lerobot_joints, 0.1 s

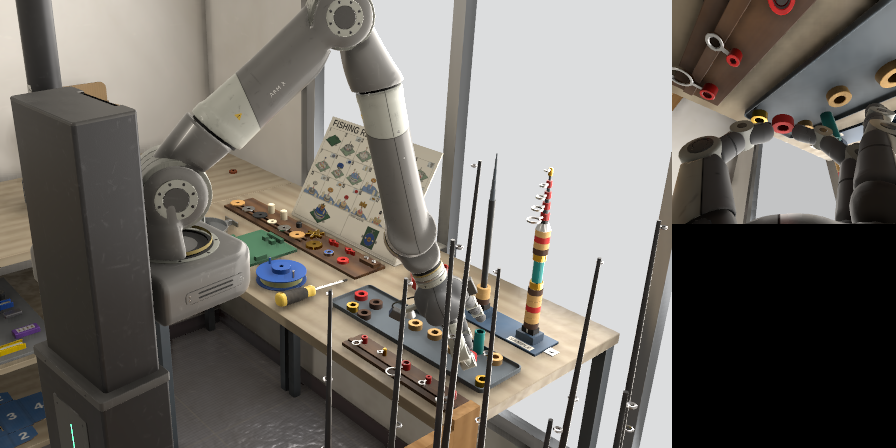R joints 27 41 -10 126 0 -16 -63, 480 -329 48, 32 -32 -89, 77 64 5, 22, tips 0 -25 158, 30 111 168, 0 20 161, -30 110 168. Torso joints 794. Base. Camera -603 -1043 856, 65 65 -39, 71 -70 1
{"j1.pos": 26.5, "j2.pos": 41.1, "j3.pos": -10.2, "j4.pos": 126.5, "j5.pos": -0.5, "j6.pos": -16.0, "j7.pos": -63.1, "grip.pos": 14, "thumb_x.pos": 0.0, "thumb_y.pos": -24.8, "thumb_z.pos": 158.2, "index_x.pos": 30.3, "index_y.pos": 110.6, "index_z.pos": 168.5, "middle_x.pos": 0.0, "middle_y.pos": 20.1, "middle_z.pos": 160.6, "ring_x.pos": -30.3, "ring_y.pos": 109.6, "ring_z.pos": 168.4, "t1.pos": 794.5, "forward.pos": 0.0, "left.pos": 0.0, "turn_left.pos": 0.0}

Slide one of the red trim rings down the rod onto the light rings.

{"j1.pos": 24.6, "j2.pos": 34.8, "j3.pos": -11.3, "j4.pos": 127.7, "j5.pos": -2.1, "j6.pos": -9.8, "j7.pos": -64.2, "grip.pos": 5, "thumb_x.pos": 0.0, "thumb_y.pos": -19.4, "thumb_z.pos": 155.9, "index_x.pos": 30.3, "index_y.pos": 106.8, "index_z.pos": 170.8, "middle_x.pos": 0.0, "middle_y.pos": 11.5, "middle_z.pos": 156.7, "ring_x.pos": -30.3, "ring_y.pos": 101.8, "ring_z.pos": 173.3, "t1.pos": 794.5, "forward.pos": 0.0, "left.pos": 0.0, "turn_left.pos": 0.0}
